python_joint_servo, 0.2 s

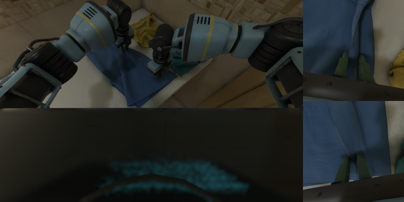R joints 113 17 -100 90 -95 78 -149, 503 -38 800, 0 1 -100, 69 -73 -1, 17. L joints 101 12 -70 55 54 -92 86, 673 157 815, 14 16 -98, 74 -67 0, 23. Torso joints 381. Base. Head 0 69. Camera 180 0 1257, 36 0 -93, 0 -100 0
right.servo_j([1.973, 0.296, -1.746, 1.572, -1.665, 1.359, -2.605])
right.gripper.move(0.017)
left.servo_j([1.755, 0.212, -1.213, 0.953, 0.935, -1.603, 1.505])
left.gripper.move(0.023)
torso.move(0.381)
base.move(0.000, 0.000, 0.000)
head.move(-0.001, 1.198)

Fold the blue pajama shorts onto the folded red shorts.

right.gripper.move(0.011)
left.gripper.move(0.015)
head.move(-0.001, 1.197)
